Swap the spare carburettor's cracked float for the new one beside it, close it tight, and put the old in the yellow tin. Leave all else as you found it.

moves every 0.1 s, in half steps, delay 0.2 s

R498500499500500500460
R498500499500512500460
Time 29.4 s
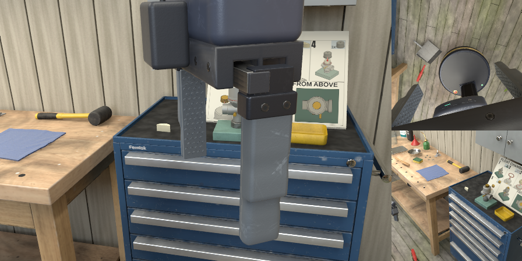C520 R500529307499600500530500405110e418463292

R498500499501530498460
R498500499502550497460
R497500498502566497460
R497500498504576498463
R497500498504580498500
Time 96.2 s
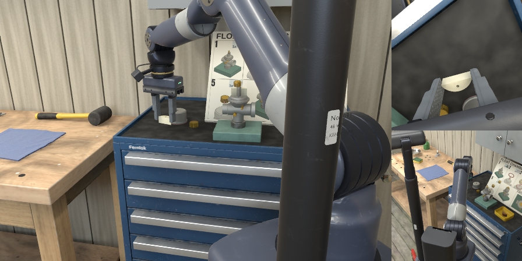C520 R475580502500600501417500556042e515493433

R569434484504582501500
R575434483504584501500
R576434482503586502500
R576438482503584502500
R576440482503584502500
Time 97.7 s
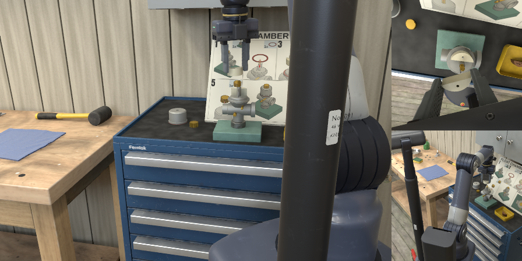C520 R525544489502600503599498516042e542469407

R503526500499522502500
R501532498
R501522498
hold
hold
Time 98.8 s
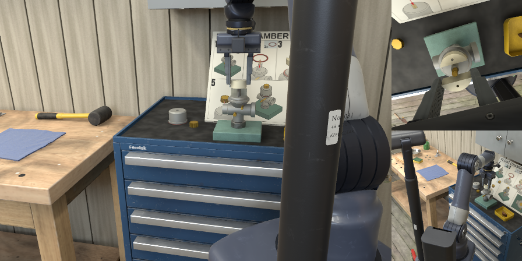C520 R526552488500600500599500483042e543469409

R501508498
R501510498
R501510498
R501510498
R501510498
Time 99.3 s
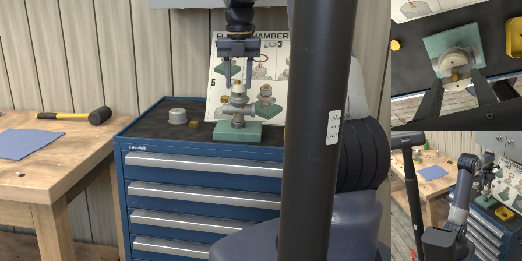C520 R526555488500600500599500483042e542470410

R501510498
R501510498
R501510498
R501508498
R501504498
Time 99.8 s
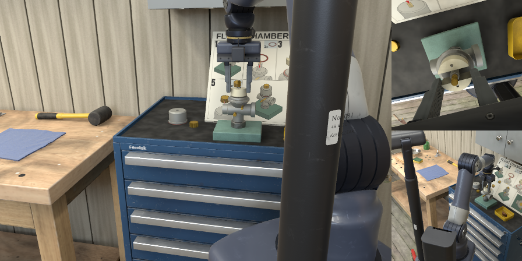C520 R526558488500600500599500483042e542470411

R501498498
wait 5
R501500498500500500532
hold
hold
hold
hold
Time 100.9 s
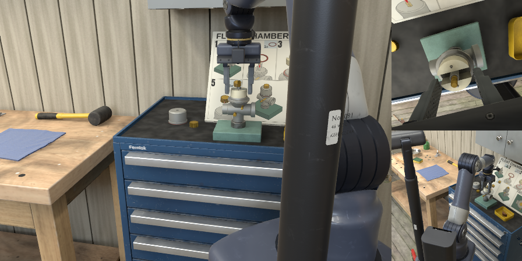C520 R526558488500600500599500483054e542470411

R500498500
hold
R501480498
R501456498
R495450503500498500500
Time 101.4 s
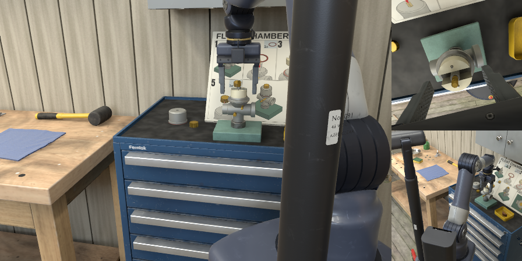C520 R526558489500600500599500483074e542470411

R484458513500494500500
R461474533500492500500
R436488551500494500500
R423508561499496502500
R419524563
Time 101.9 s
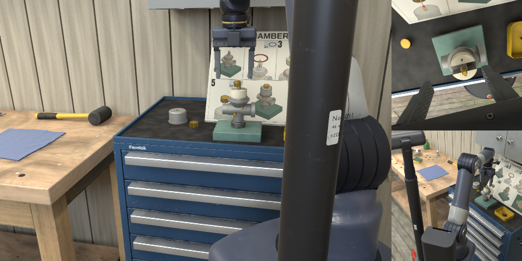C520 R522548492500600500599500486074e541471412

R422538563
R424546560
R428556558502502501500
R432562556502506501500
R439564551502506501500
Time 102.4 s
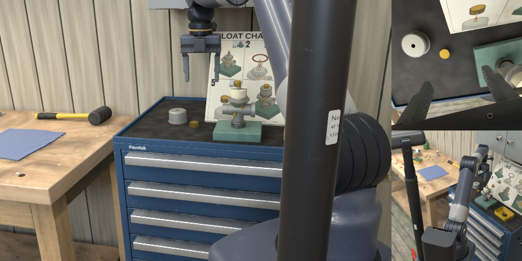C520 R500555509500600499599500488074e529486431

R445564546502506501500
R463554534502506501500
R478544521502506501500
R491524508
R498508503
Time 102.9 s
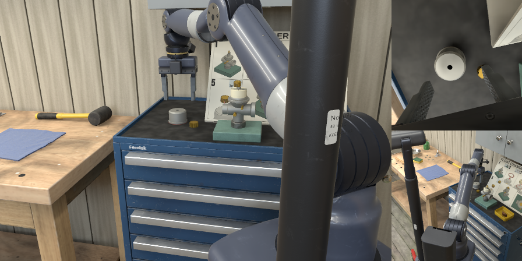C520 R484572523500600499599500483074e518508446

hold
hold
R502520497
R502540497
R501546498
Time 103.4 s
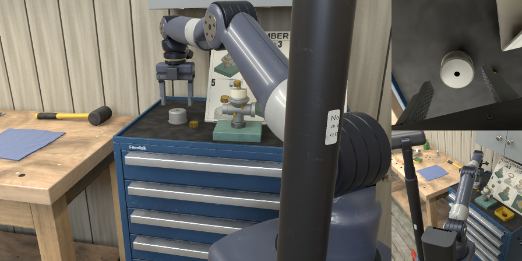C520 R482575524500600500598500481074e517511447

R501538498
R501520498
R501504498
hold
hold
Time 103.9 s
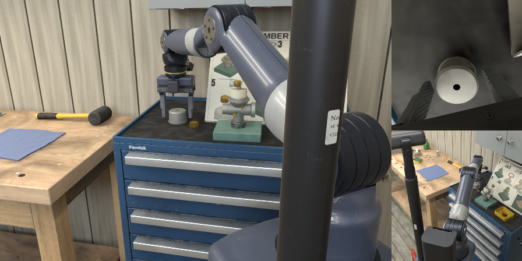C520 R482585524500600500598500481074e517513448

R501498498500500500475
hold
hold
hold
hold
hold
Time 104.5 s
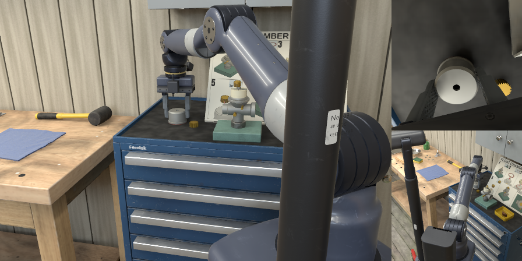C520 R482585524500600500598500481056e517513448

R504488498500500500493
R504468498
R511444493
R523426480
R539414467
R551414459
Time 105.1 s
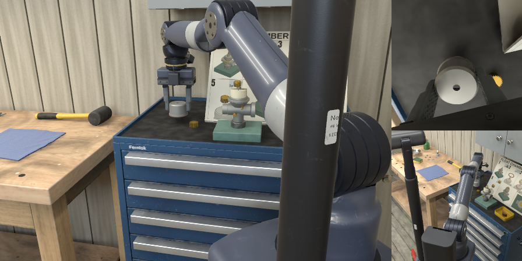C520 R484577523500600500598500482056e518510447

R560416453
R567422448
R569428445
R573434443
R579440440
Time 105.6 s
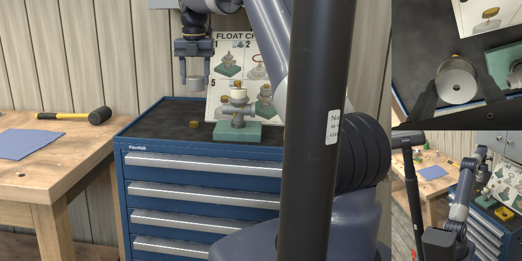C520 R499555511499600500598501481056e527489434

R584450437
R582466440
R575486445
R557506458
R533522475
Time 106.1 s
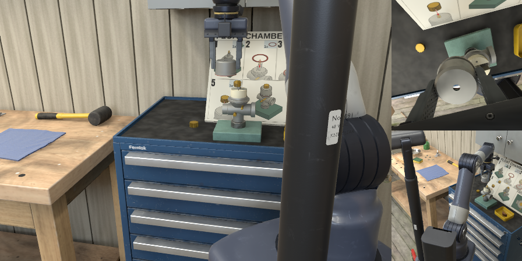C520 R520542495499600500598501482056e539473416

R515534491
R505538497
R501528498
hold
R500502500
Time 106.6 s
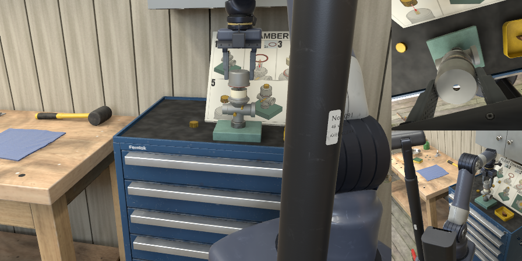C520 R526550491500600499598500481056e543470411

hold
hold
hold
R501502498
R501508498
R501510498
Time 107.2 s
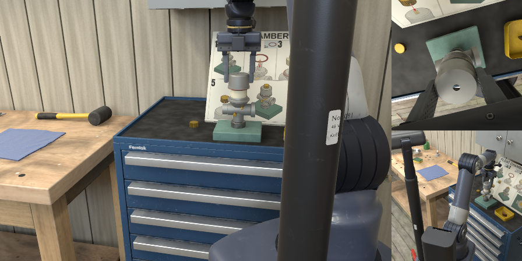C520 R526551491500600500598500481056e542470411

R501510498
R501510498
R501510498
R501508498
R501510498
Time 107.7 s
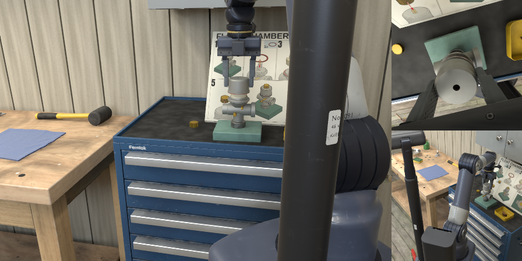C520 R526554491500600500598500481056e542471412

R501510498
R501510498
R501508498
R501508498
R501506498
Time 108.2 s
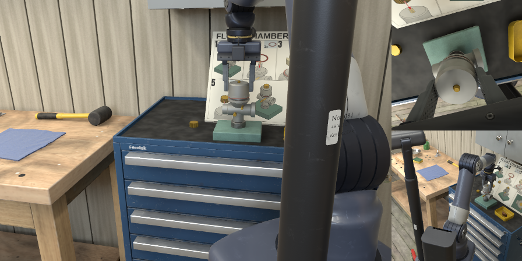C520 R526557491500600500598500481056e542471413

R501506498
hold
R501498498
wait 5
R501500498500500500510
hold
hold
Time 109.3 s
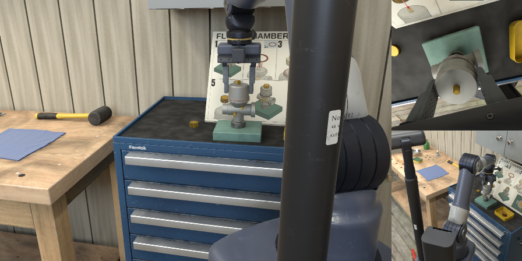C520 R526558491500600500598500481056e542471413

hold
R500498500
R501482498
R501460498
R501454498500494500500
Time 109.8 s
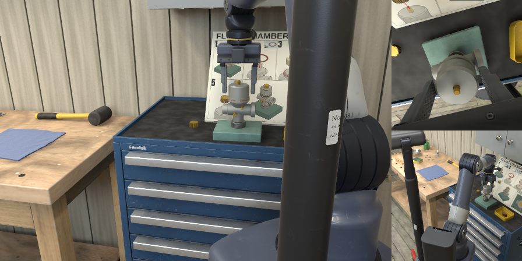C520 R526558491500600499598500481066e542471413

R501466498500484500500
R498478503500464500500
R494484511500442500500
R488494518500426500500
R482504526500420500500
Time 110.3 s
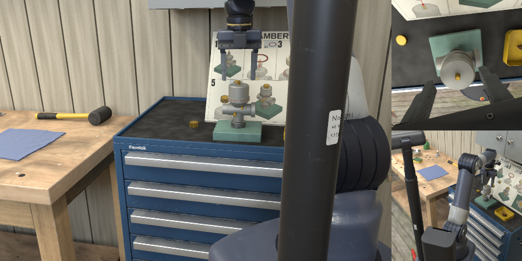C520 R526549491500600500600500502066e542470411

R471516533500418500500
R462530538501418498500
R449544541501420498500
R438556542500420500500
R430564539502424501500
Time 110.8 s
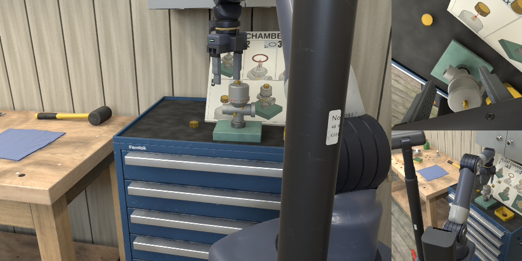C520 R518554500500600500571500571066e539475419

R430570533502428501500
R436570526500432500500
R445566520500436500500
R462552513502446501500
R479536507502460501500
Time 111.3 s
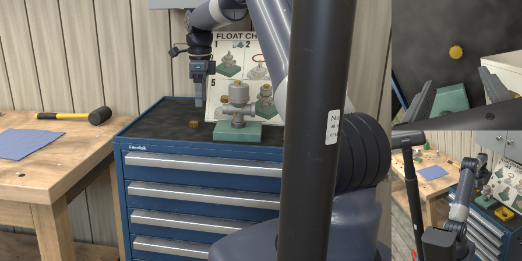C520 R499572510500600499509501600066e529488434

R494516501502478501500
R500504500502492501500
R501498498
hold
R501498498500500500470
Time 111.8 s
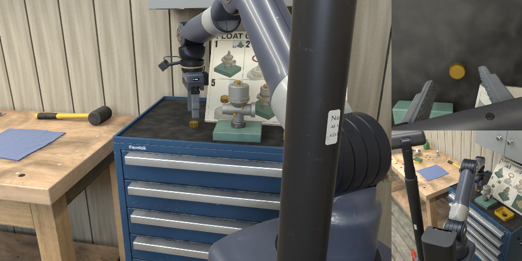C520 R495579511499600500483500599066e525493437

R503512500
R504530498
R504538498
R502536497
R502524497
hold
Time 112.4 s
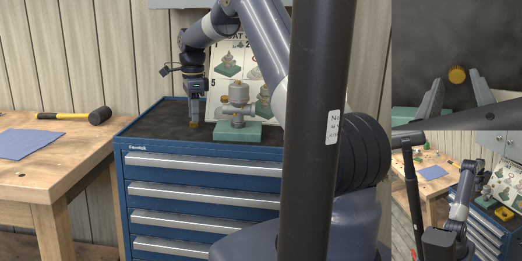C520 R495585512500600500483500599036e525495439

hold
R501498498500500500464
hold
hold
hold
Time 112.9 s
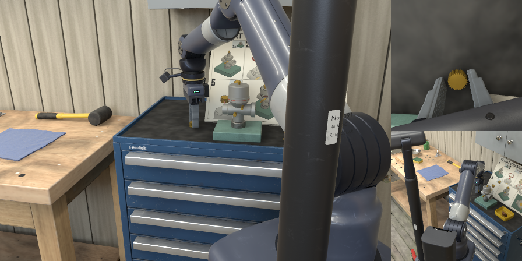C520 R495588511500600500483500599030e524496439

hold
R503482500500496500500
R503460500500488500500
R508432493500470500500
R517410488500452500500
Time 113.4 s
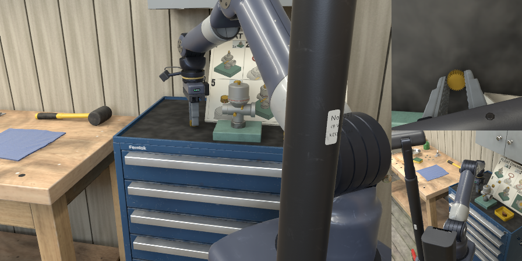C520 R495586511500600499480500598025e524495439

R528396481500440500500
R538398474500436500500
R550402466501434498500
R557410461500434497500
R567422454498432499500
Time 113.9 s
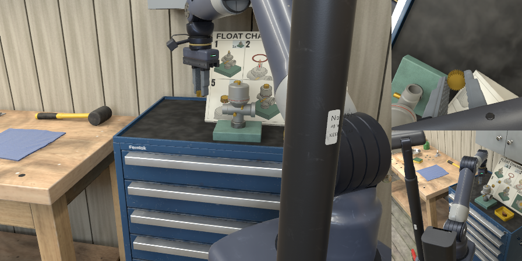C520 R502560507499600500435500576025e530485431

R577438449498430499500
R579460446498432499500
R571486449498442499500
R550508466500458500500
R524520483500478500500
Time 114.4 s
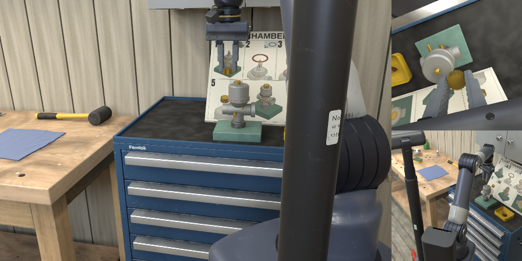C520 R521544494500600500403500522025e540472415

R509520495498490499500
hold
R501500498
hold
hold
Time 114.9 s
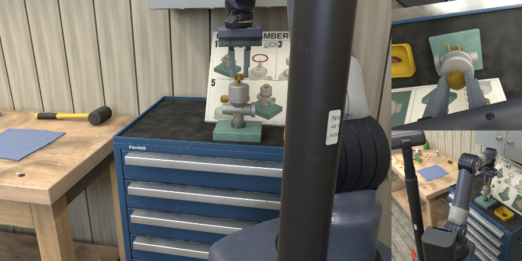C520 R527548491500600499400500507025e543470411

R501500498
R501502498
R501504498
R501506498
R501506498
R501506498
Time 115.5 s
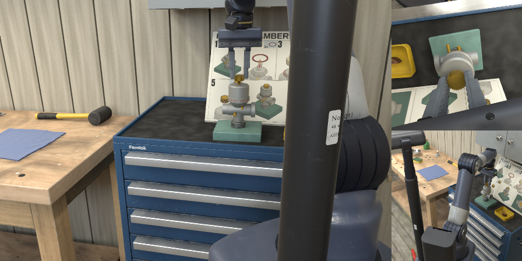C520 R527549491500600499400500507025e543470411

R501498498
R501498498500500500500
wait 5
R501500498
hold
R501504498
R501506498
R500510500
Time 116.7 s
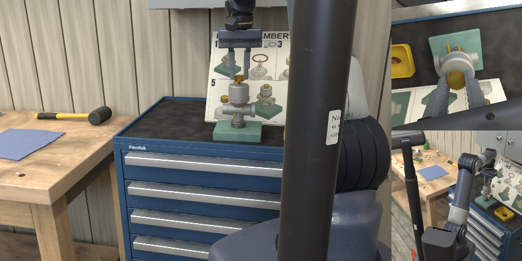C520 R527549491500600500400500507025e543470410

R501498498500500500500
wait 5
R500500500
R500502500
R501504498
R501506498
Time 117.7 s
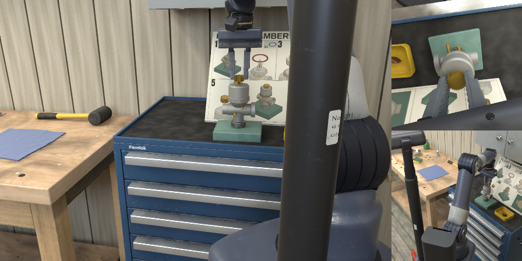C520 R527549491500600500400500507025e543470410

hold
R501504498
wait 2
R502504497
R500504497
R498504499
hold
R500504500
R502504501
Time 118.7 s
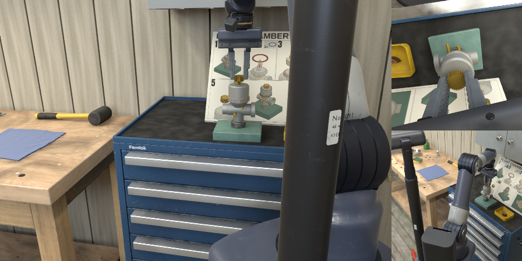C520 R526549491500600500400500507025e543470410

hold
R504504501
hold
R500500497
R500502497
R501504498
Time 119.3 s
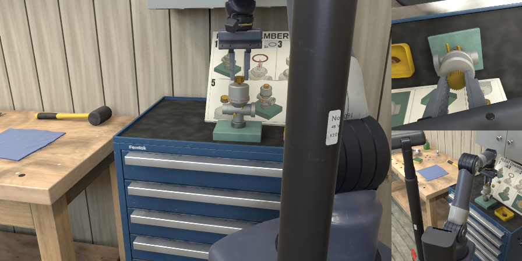C520 R527550491500600500400500507025e543470411

R501504498
R501504498
hold
R501506498
hold
hold
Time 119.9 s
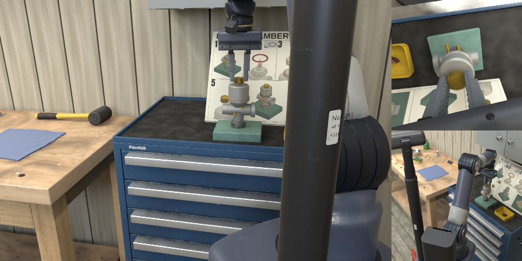C520 R527550491500600500400500507025e543470411

R501504498
hold
hold
R501498498
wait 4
R501500498500546500500
R501500498500592500500
R501500498500606500500
R501500498502606501500
R501500498502606501500
R501500498502606501500
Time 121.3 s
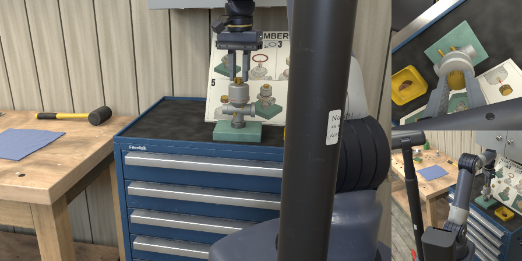C520 R527550491500600500419500558025e542470411

R501500498502610501500
R501500498502610501500
R501500498502608501500
R500500500502608501500
R500500500502608501500
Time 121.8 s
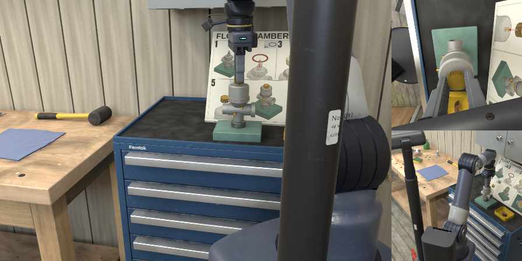C520 R527550491501600500507500600025e542470411

R500500500502606501500
R500500500502608501500
R500500500502608501500
R500500500502608501500
R501500498502608501500
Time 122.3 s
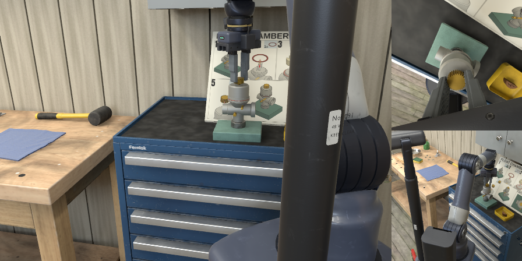C520 R527550491501600499589500546025e542470412

R501500498502608501500
R501500498502608501500
R501500498502608501500
R501500498502608501500
R501500498502608501500
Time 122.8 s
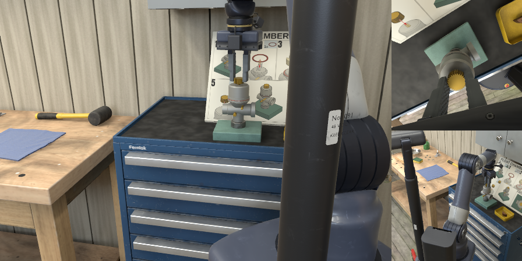C520 R527550491500600499585500447025e542470411

R501500498502608501500
R501500498502608501500
R501500498502608501500
R501502498502610501500
R501502498503610500500
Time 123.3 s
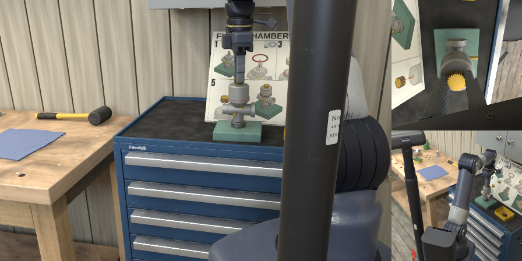C520 R526550491500600499499499400025e542470411

R501502498503608500500
R501502498502598501500
R501502498500564500500
hold
hold
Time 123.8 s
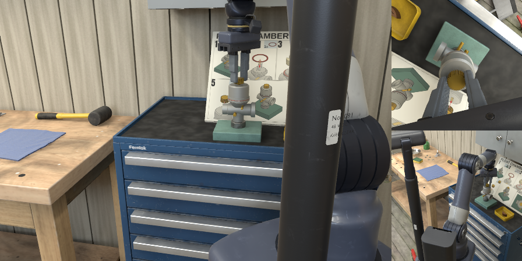C520 R527551491500600500415500447025e543470411

hold
R501502498500500500510
R501502498500500500508
hold
hold
